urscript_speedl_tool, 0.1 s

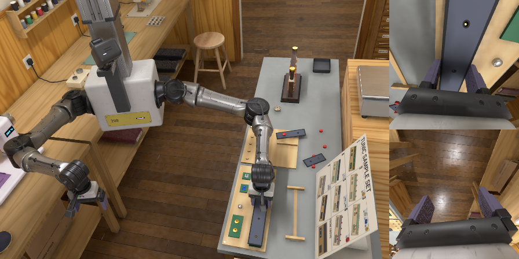R -504 1007 767, 0 100 0, -100 0 -1, 94. L 125 1208 874, 0 100 0, -97 0 26, 54. Base. Camera 1243, -8 66 74, 99 12 0

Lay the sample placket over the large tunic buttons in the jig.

speedl(in_tool([0.000, 0.000, 0.000, 0.00, 0.00, 0.00]), a=5) # right
rq_move(0) # right
speedl(in_tool([0.000, 0.001, 0.031, 0.00, 0.00, 0.00]), a=5) # left
rq_move(126) # left
set_base([0.000, 0.000, 0.00])
